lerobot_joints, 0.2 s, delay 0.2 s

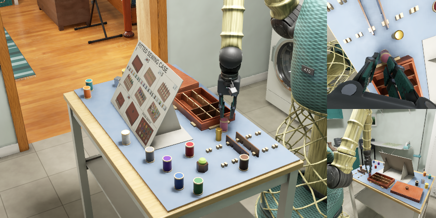R joints 150 4 20 131 -33 -25 4, 540 -94 91, 1 0 -100, 68 -74 1, 24. Torso joints 606. Base. Camera 1631 1027 1032, -49 -70 -51, -81 59 -3
{"j1.pos": 149.7, "j2.pos": 3.6, "j3.pos": 19.9, "j4.pos": 130.6, "j5.pos": -33.5, "j6.pos": -24.8, "j7.pos": 4.1, "grip.pos": 21, "t1.pos": 605.7, "forward.pos": 0.0, "left.pos": 0.0, "turn_left.pos": 0.0}

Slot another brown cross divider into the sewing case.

{"j1.pos": 146.7, "j2.pos": 3.6, "j3.pos": 26.2, "j4.pos": 127.1, "j5.pos": -37.5, "j6.pos": -28.8, "j7.pos": -4.9, "grip.pos": 21, "t1.pos": 605.5, "forward.pos": 0.0, "left.pos": 0.0, "turn_left.pos": 0.0}
